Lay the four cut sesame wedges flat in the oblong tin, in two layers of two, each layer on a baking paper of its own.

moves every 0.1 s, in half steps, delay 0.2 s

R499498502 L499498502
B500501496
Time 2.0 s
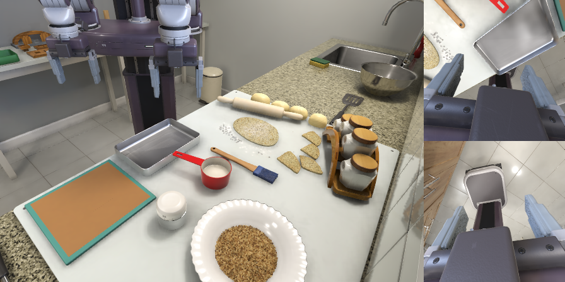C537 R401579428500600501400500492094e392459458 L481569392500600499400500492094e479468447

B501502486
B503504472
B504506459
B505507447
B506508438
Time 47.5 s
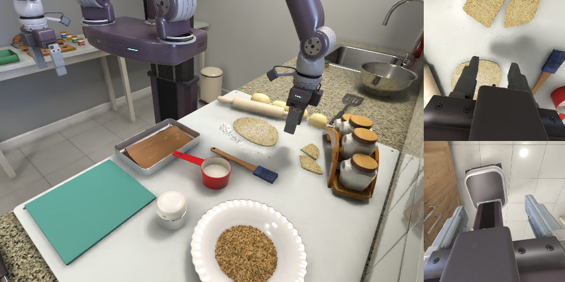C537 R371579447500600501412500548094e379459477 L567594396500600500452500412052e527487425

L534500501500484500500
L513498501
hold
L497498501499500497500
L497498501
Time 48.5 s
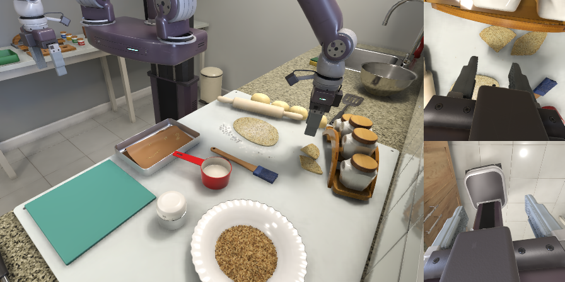C537 R371579447500600501412500548094e379459477 L575596396500600500464500407047e531493425

L491564501
L493554501
L495538502
L497520501
hold
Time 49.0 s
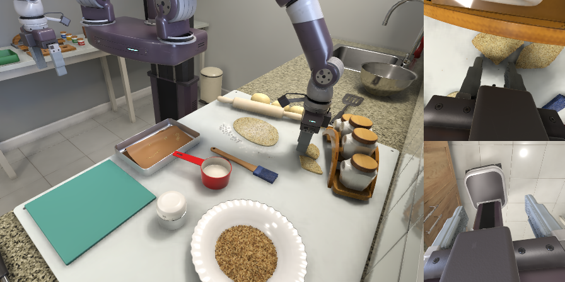C537 R371579447500600501412500548094e379459477 L573612396500600500464500407038e534504423

hold
L498498504500502500469
hold
hold
L497498501500500500497
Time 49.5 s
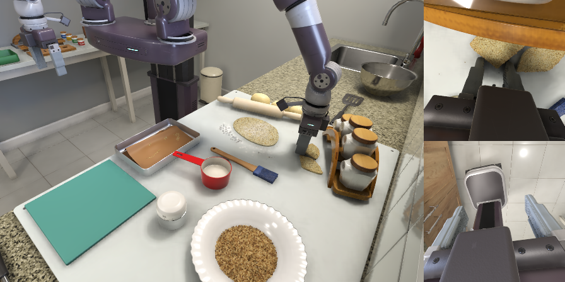C537 R371579447500600501412500548094e379459477 L573613396500600500463500407004e534505423

hold
L499498502500500500506
L499494502
L503480499
L505462498
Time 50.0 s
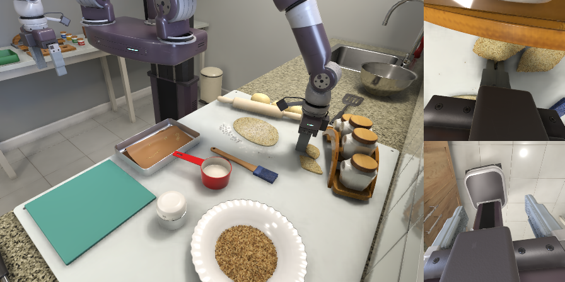C537 R371579447500600501412500548094e379459477 L573613396500600500463500407003e534504423

L507444499
L506430500
L504420500
L499416502
L495418502
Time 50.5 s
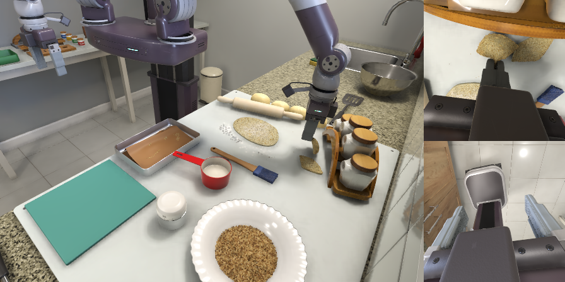C537 R371579447500600501412500548094e379459477 L575598395500600500463500407003e532494425

L494428504
L495458502
L497484501
hold
hold
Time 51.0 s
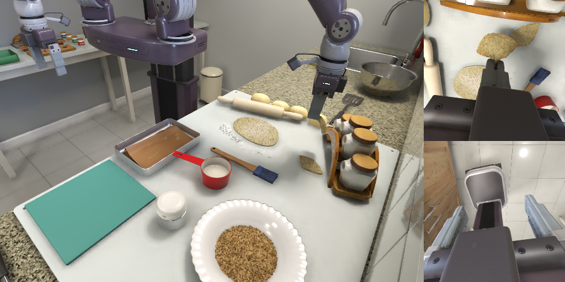C537 R370579447500600501412500548094e379459477 L574584396500600500463500407003e528485427

hold
hold
L497498503
hold
hold
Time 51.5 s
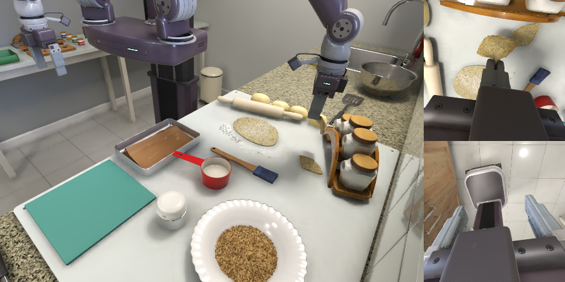C537 R371579447500600501412500548094e379459477 L574584396500600500463500407003e528485427

hold
L462498497500502500500
L425498493500504500500
L401496489500508500500
L388496488500510500500
L386498487500510500500
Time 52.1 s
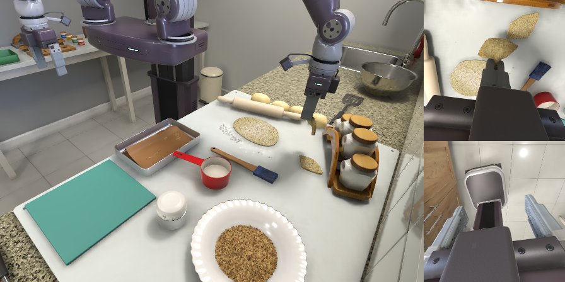C537 R371579447500600501412500548094e379459477 L564584394500600500461500408003e521479426

L388500488499508502500
L386500487499510502500
L386498487499510502500
L385498489499510502500
L384498488499510502500
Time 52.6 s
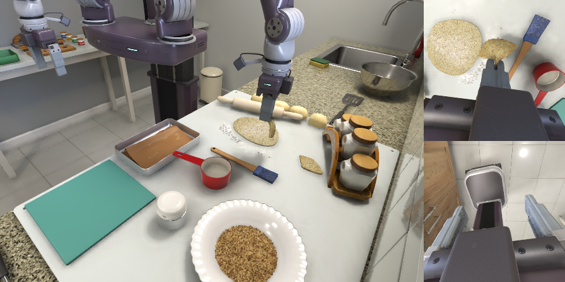C537 R371579447500600501412500548094e379459477 L534584390501600500453500412003e505471423

L386498487499508502500
L386498487499508502500
L386498487499510502500
L386498487501510503500
L385498489501510503500
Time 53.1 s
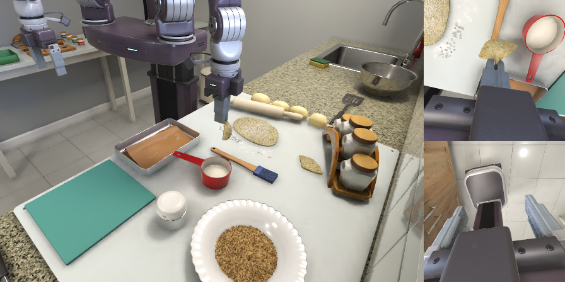C537 R370579447500600501412500548094e379459477 L504584387501600499446500416003e488467420

L386500487499510502500
L386502487499510502500
L390506489499508502500
L402528492499506502500
L416554498499504502500
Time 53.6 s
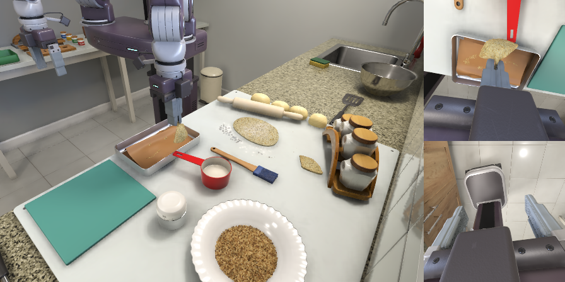C537 R370579447500600501412500548094e379459477 L473585383501600500439500421003e471467417

L439570511
L453574524
L464564530
L467554527
L476544520
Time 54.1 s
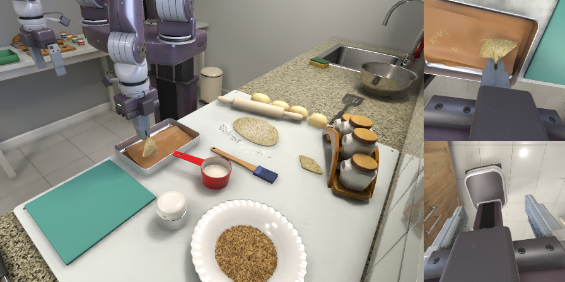C537 R370579447500600501412500548094e379459477 L455601385501600500437501423003e459479409

L484534513
L491518505
L498506504499500502519
hold
hold
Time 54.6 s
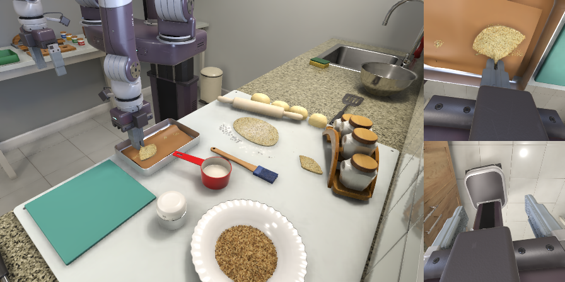C537 R370579447500600501412500548094e379459477 L450610388500600500437500423003e455485406

hold
L499498502
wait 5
L501498503
hold
hold
hold
